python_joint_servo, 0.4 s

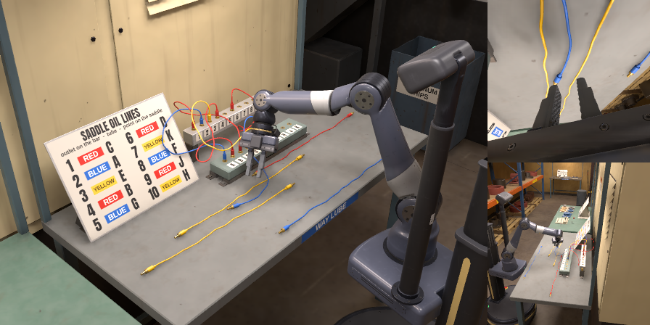R joints -24 35 68 33 85 75, 453 311 945, -32 46 -83, -83 -56 1, 24. Torso joints 368. Base. Camera -729 1206 1937, 68 -49 -54, -59 -81 0
arm.servo_j([-0.422, 0.618, 1.183, 0.584, 1.478, 1.303])
arm.gripper.move(0.024)
torso.move(0.368)
base.move(0.000, 0.000, 0.000)

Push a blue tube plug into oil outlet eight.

arm.servo_j([-0.475, 0.485, 1.517, 0.773, 1.003, 1.576])
